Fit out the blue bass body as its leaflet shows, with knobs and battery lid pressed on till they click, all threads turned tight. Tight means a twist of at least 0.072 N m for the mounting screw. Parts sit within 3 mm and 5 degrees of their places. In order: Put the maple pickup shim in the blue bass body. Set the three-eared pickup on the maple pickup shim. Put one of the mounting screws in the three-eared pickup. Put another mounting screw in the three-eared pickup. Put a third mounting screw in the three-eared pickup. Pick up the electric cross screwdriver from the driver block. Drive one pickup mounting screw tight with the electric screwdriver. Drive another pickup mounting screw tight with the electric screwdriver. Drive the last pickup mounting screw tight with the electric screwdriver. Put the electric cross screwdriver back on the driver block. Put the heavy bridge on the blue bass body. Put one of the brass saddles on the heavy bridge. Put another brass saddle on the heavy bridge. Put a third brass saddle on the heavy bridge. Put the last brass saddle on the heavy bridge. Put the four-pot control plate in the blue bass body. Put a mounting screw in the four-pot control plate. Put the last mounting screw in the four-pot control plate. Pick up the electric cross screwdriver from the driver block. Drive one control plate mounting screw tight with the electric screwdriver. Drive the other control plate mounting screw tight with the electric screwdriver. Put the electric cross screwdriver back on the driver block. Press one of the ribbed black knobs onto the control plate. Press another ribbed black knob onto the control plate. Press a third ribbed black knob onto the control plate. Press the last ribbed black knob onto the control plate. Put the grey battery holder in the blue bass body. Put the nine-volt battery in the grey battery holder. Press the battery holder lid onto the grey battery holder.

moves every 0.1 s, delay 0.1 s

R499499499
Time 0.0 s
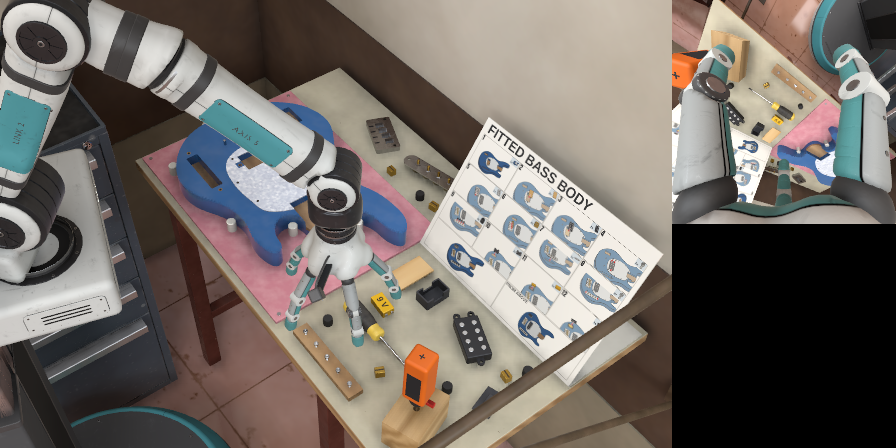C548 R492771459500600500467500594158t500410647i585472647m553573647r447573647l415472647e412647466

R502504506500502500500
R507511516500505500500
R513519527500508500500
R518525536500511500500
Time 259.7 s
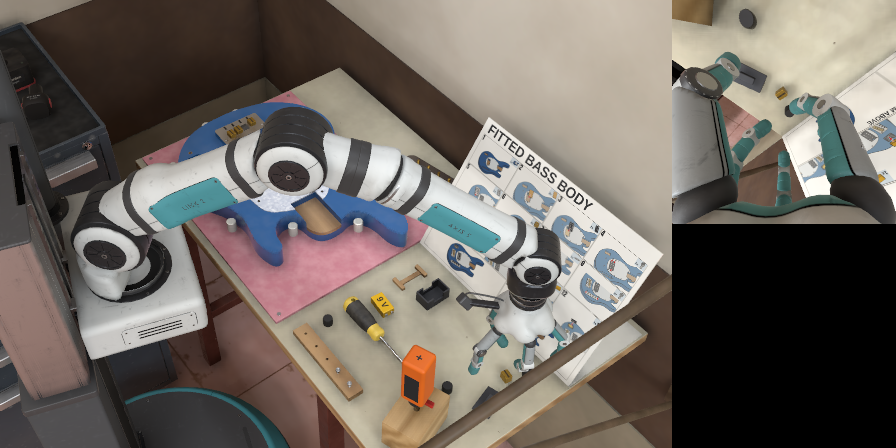C548 R568821464500600500590500544122t500417646i523492647m533545646r460555646l477492647e478710474

R498526500
R499525500t500499500
R499522500
R499517500
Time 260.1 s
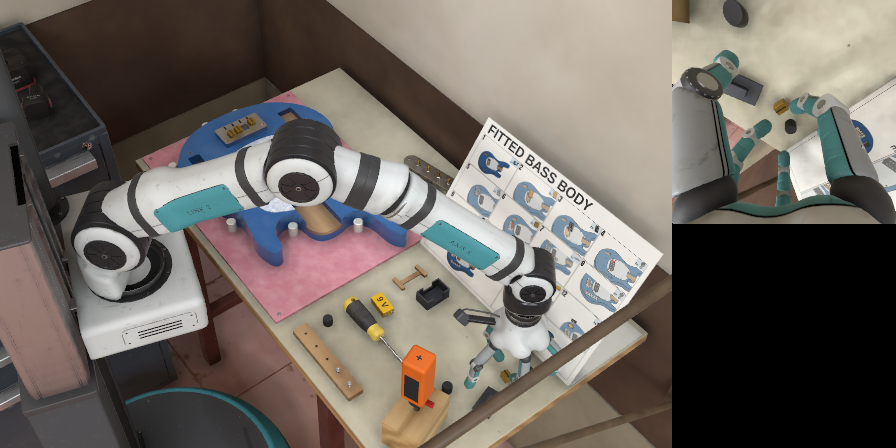C548 R568832464500600500590500544123t500415646i523492647m533545646r460555646l477492647e482715474

R499512500
R499506500
hold
hold
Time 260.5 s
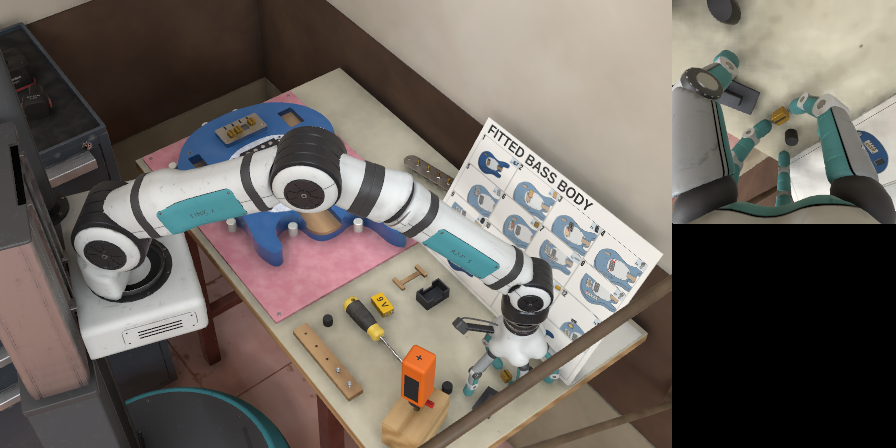C548 R568835464500600500590500544123t500415646i523493647m533545646r460555646l477493647e483717473

Ri497501500l503501500
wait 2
Ri497501500l503501500
Ri497501500l503501500
Ri497501500l503501500
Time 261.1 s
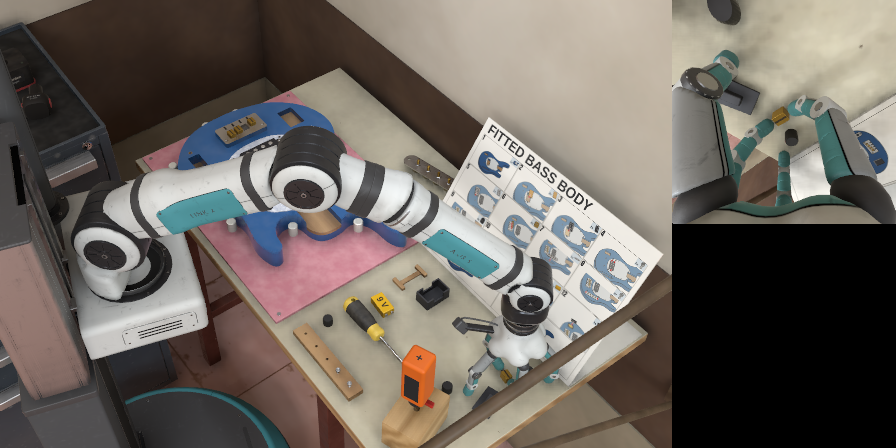C548 R568835464500600500590500544123t500415646i519494647m533545646r460555646l481494647e483717474

Ri497501500l503501500
Ri497501500l503501500
Ri497501500l503501500
Ri497501500l503501500
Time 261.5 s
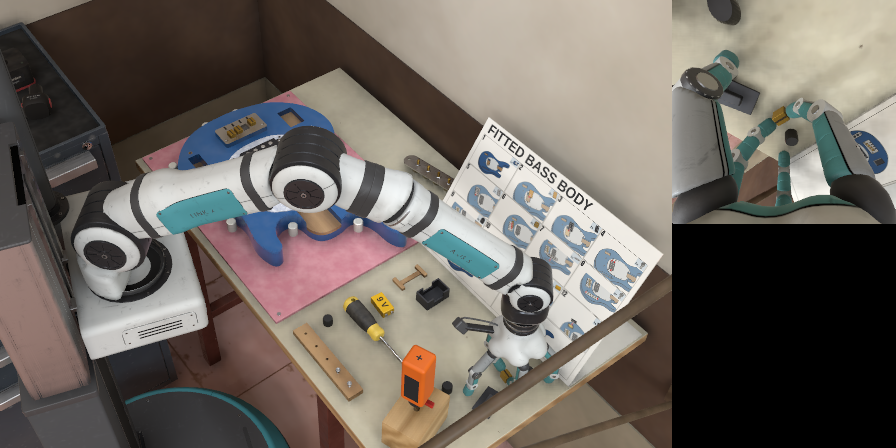C548 R568835464500600500590500544123t500415646i516495647m533545646r460555646l484495647e483717474

Ri497501500l503501500
hold
R499498500i497501500
R499488500l503500500
R497477502i496501499
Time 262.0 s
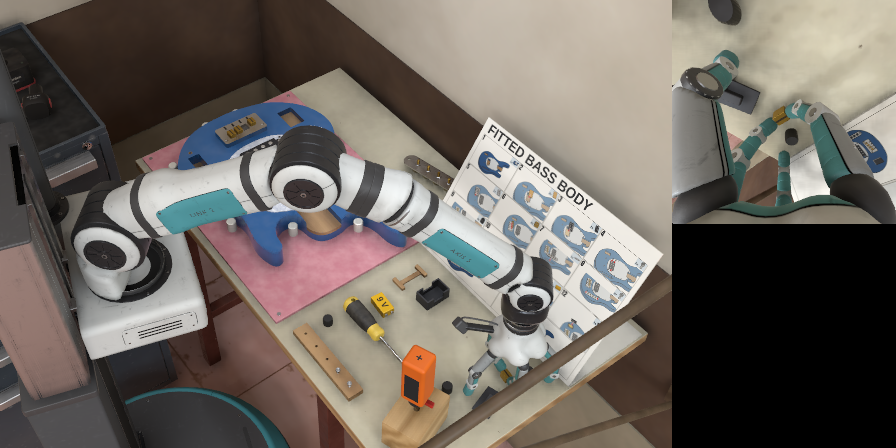C548 R568833464500600500590500544123t500415646i516495649m533545646r460555646l484495648e482716474

R487471514500499500500i494501497
R476472527i493501497l505501498
R469480536500499500500
R466488539500499500500
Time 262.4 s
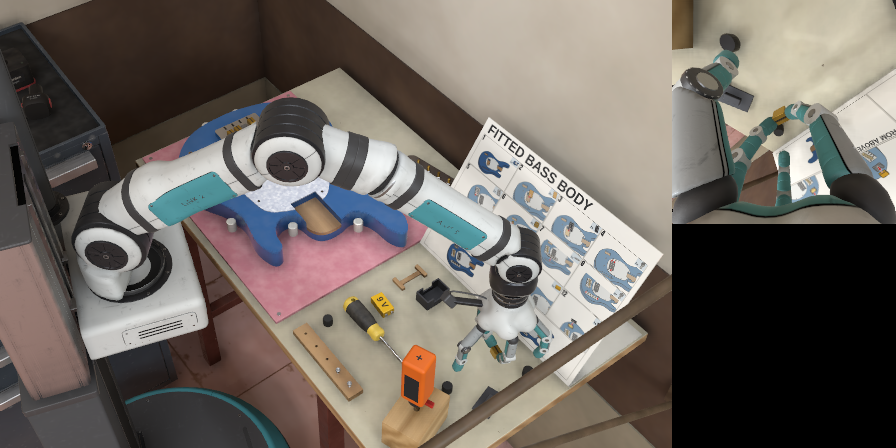C548 R559822474500600500590500545123t500415646i514496648m533545646r460555646l484495649e474703479

R466493541
R466495541500499500500
R465496541500498501500
R465496540
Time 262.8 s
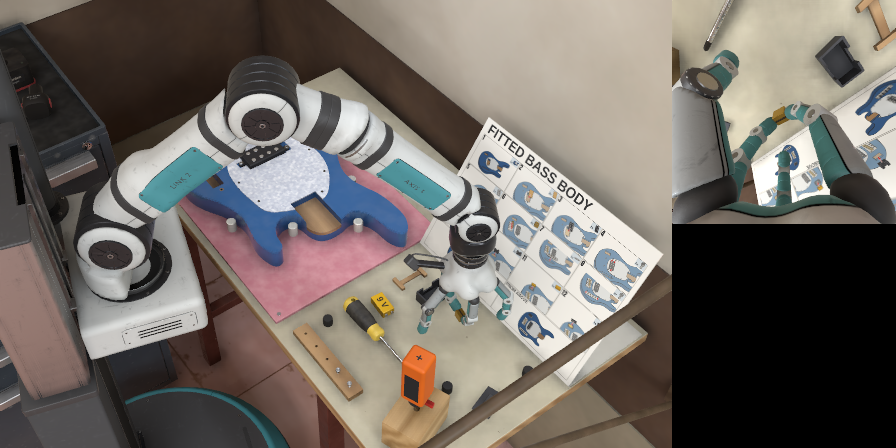C548 R544820492500600500589500546123t500415646i514496648m533545646r460555646l484495649e465693487

R465497540
R465497540501499500500
R465496540
R465495540500499500500
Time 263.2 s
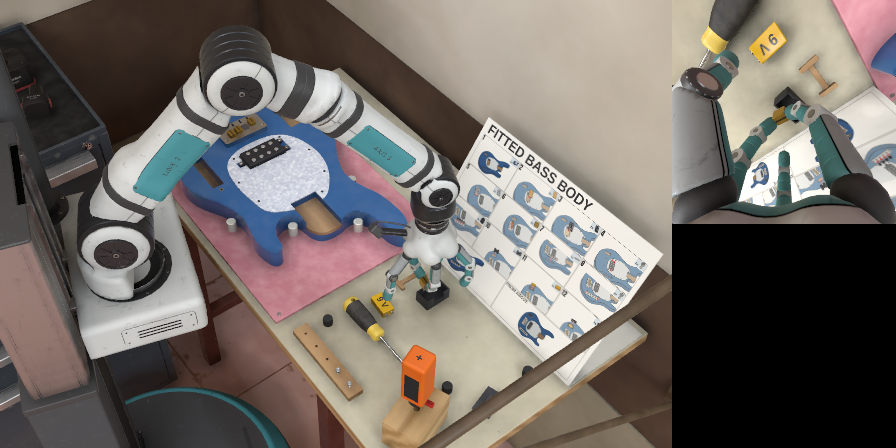C548 R527819513501600500588500548123t500415646i514496648m533545646r460555646l484495649e457687494

R465496540500499501500
R466496540501499501500
R466496540501499500500
R465496540500498500500
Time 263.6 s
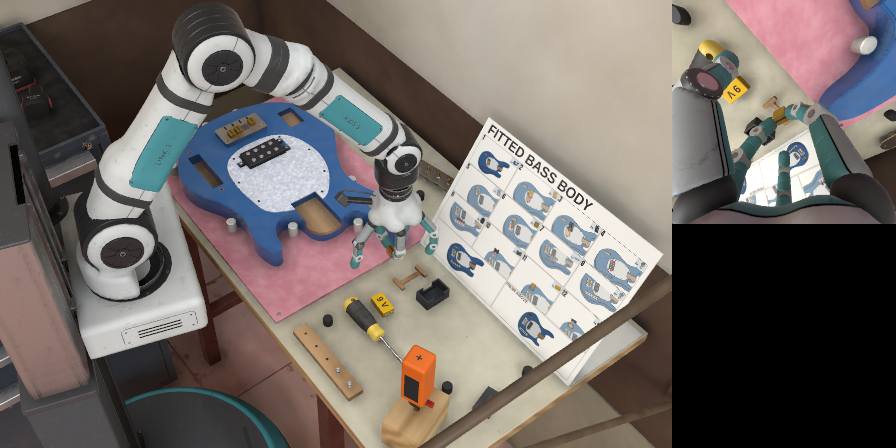C548 R512818531501600499587500549123t500415646i514496648m533545646r460555646l484495649e448682501

R465496540
R465497540501499501500
R466496540
R466496539501499500500
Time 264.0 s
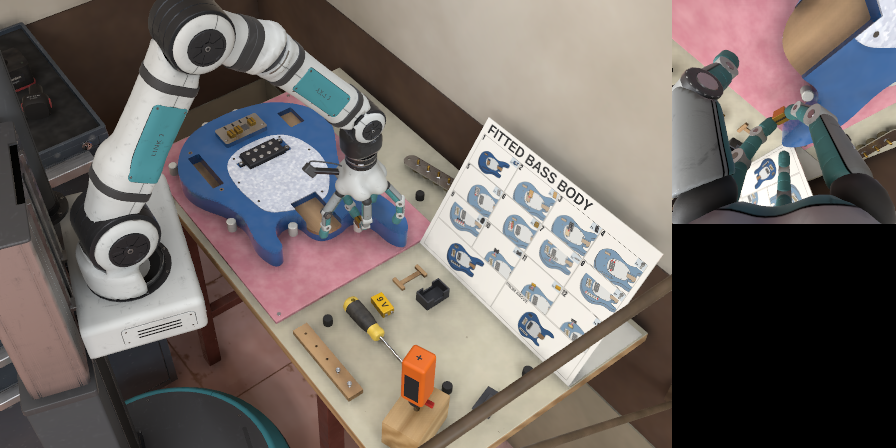C548 R497816549500600499586500550123t500415646i514496648m533545646r460555646l484495649e441680508

R465496539
R465496540501499501500
R466496540501498501500
R466496539
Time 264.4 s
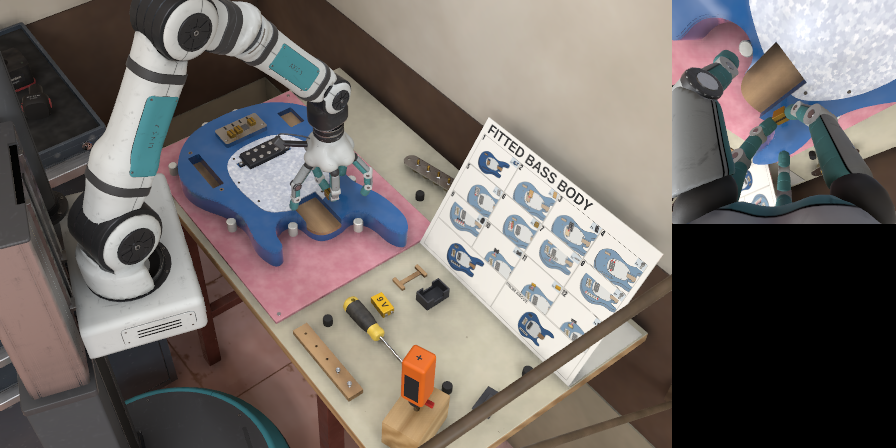C548 R484815565500600500585500552123t500415646i514496648m533545646r460555646l484495649e434680514

R466496539
R465496539500499501500
R465496540
R465496540501499500500
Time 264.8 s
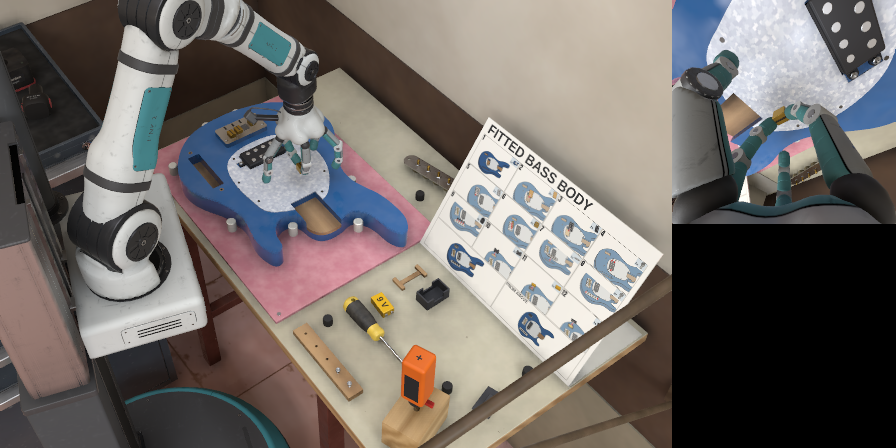C548 R467814586500600499585500553123t500415646i514496648m533545646r460555646l484495649e429681521

R466496539501498500500
R466496539
R466496540
R465496540501499500500
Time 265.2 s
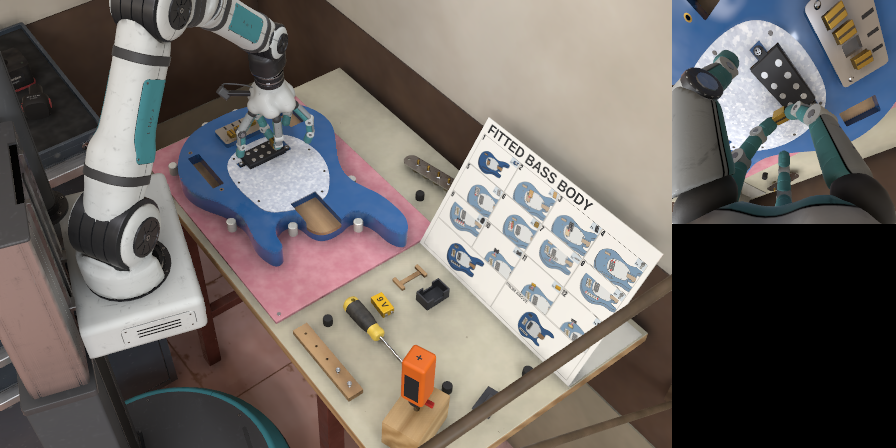C548 R454813601500600499584500554123t500415646i514496648m533545646r460555646l484495649e424684530

R466498538
R469501535501499501500
R478505525
R487507514
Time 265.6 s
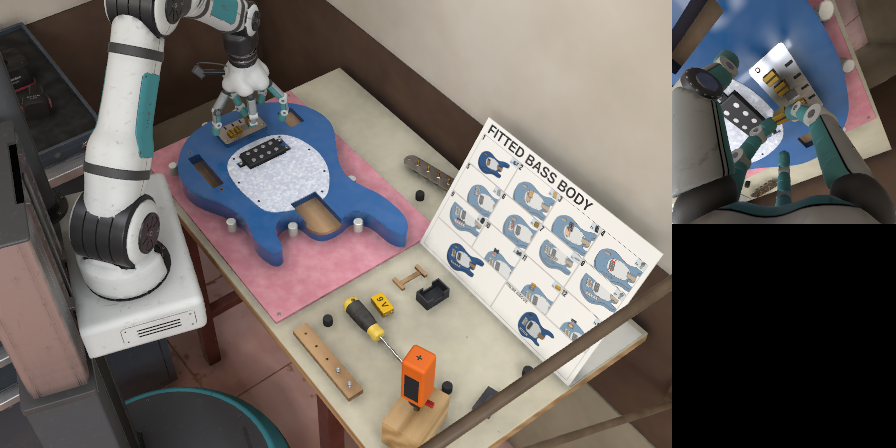C548 R441814617500600500583500556123t500415646i514496648m533545646r460555646l484495649e419689538

R494504505
hold
R500500498500499500500
hold
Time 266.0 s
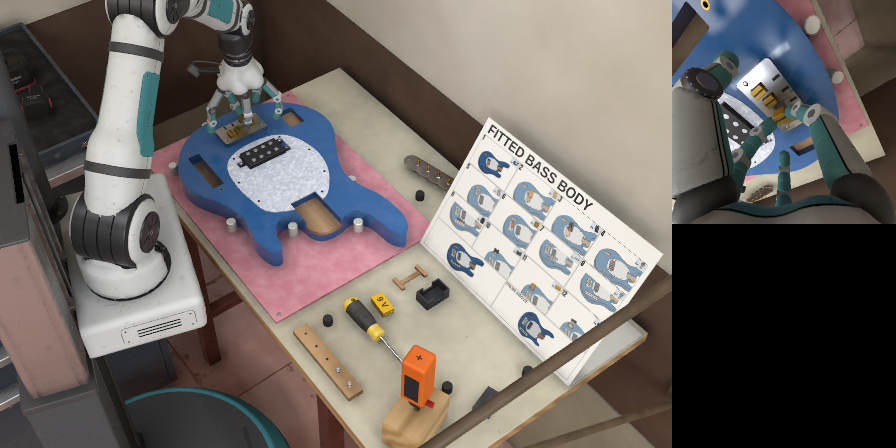C548 R440815618500600500583500556123t500415646i514496648m533545646r460555646l484495649e419690540

R500499499
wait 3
R500499498
hold
hold
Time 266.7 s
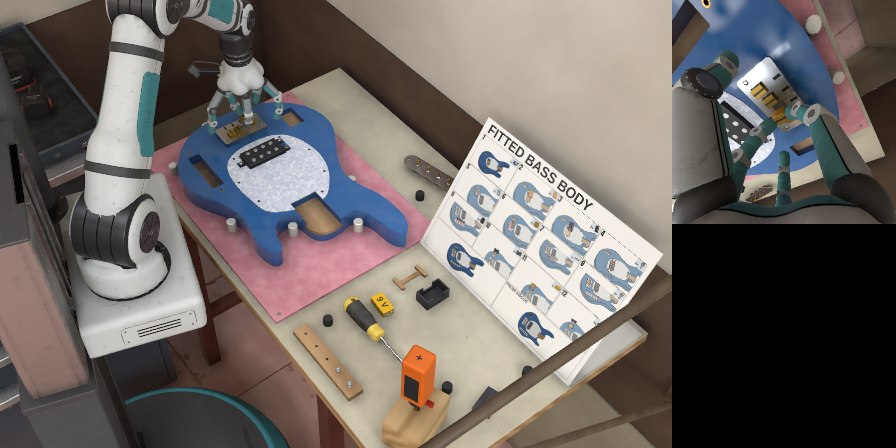C548 R440815618500600500583500556123t500415646i514496648m533545646r460555646l484495649e419690539

hold
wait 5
R499504499498498498500
R498508500495495496500
R498508500496496497500
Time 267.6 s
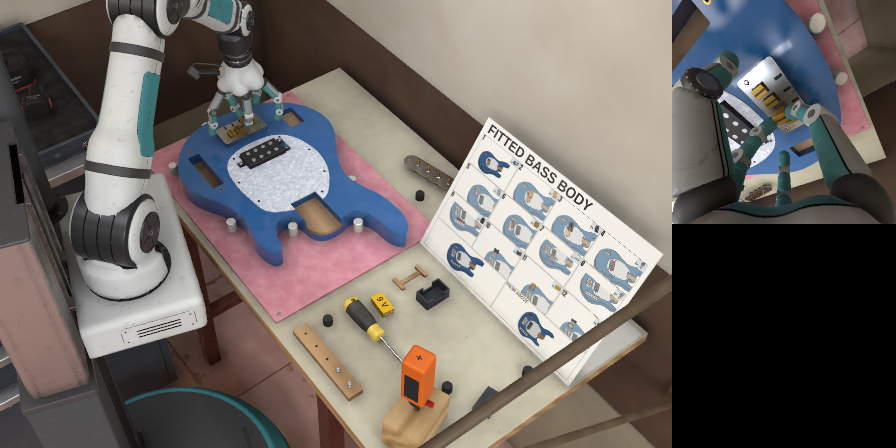C548 R440817618503600496581500559123t500415646i514496648m533545646r460555646l484495649e419692542

R499504499
R500502498
R499502498
R499502499
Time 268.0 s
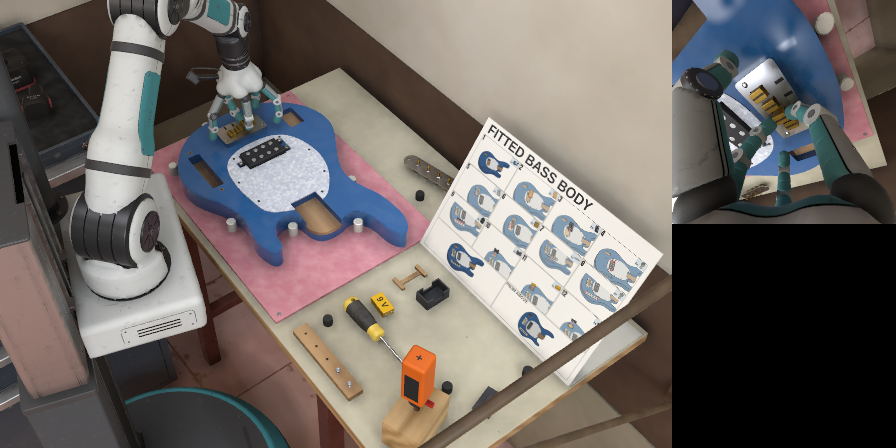C548 R440819618504600495580500560123t500415646i514496648m533545646r460555646l484495649e419693543

hold
Ri498500498l506501497
Ri498500499l507501497
Rl507500497
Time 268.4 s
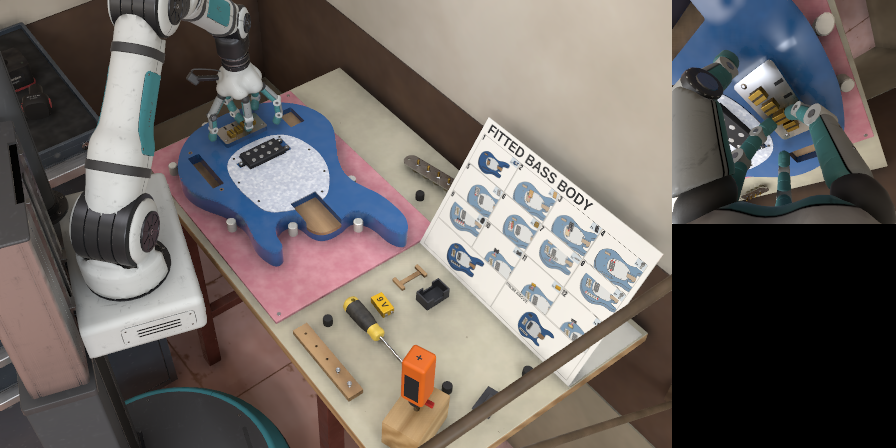C548 R440820618504600495580500560123t500415646i514496648m533545646r460555646l484495649e419694543

Rl507500497
Ri503499500m504506500r504494500l498498500
Rl497499500
Ri507498503r504494500
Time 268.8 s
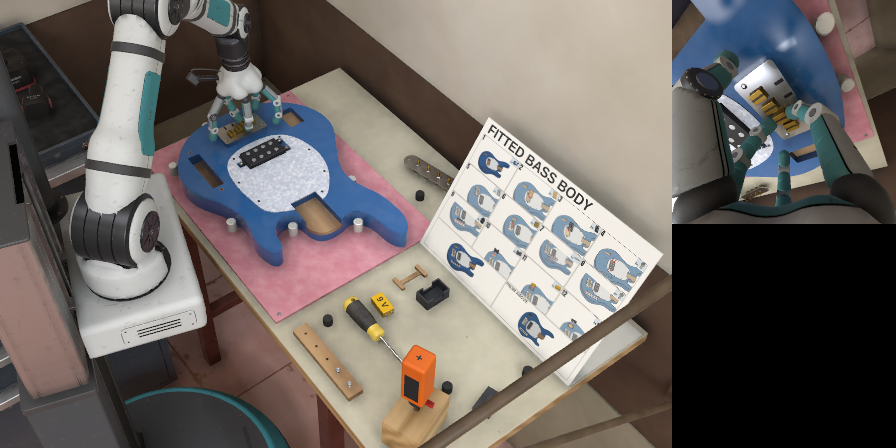C548 R440820618504600495580500560123t500415646i516496648m535548647r463551646l483494649e419694543

Ri507498503m502503500r504494500l497500500
Rr504494500l497500500
Ri507498503r504495500l497499500
Rr503495500l496499501
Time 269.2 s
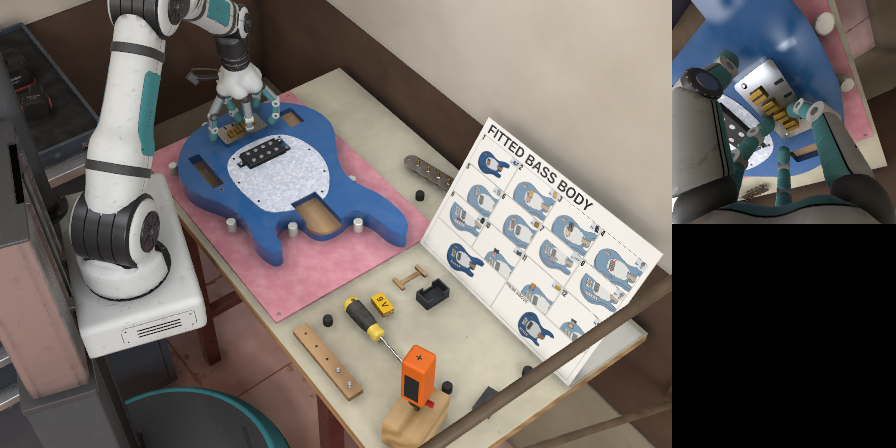C548 R440819618503600495580500560119t500415646i518495649m537551647r468544646l479494649e419694543

Ri507497502r503496500l496499501
Rr503496500l495499501
Ri506497502r503496500l496499501
Ri506497502r503496500l496498501
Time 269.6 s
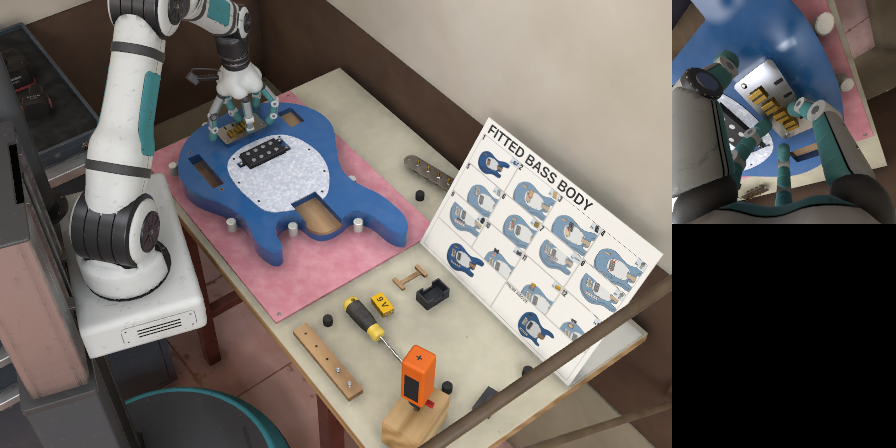C548 R440819618503600495580500560116t500415646i519494649m537551647r471540647l475493650e419694543

Ri507498502r503496500l496498501
Rl496498501
R500498498t500504500i519494505l487496501
R500488498i519494505l487496501
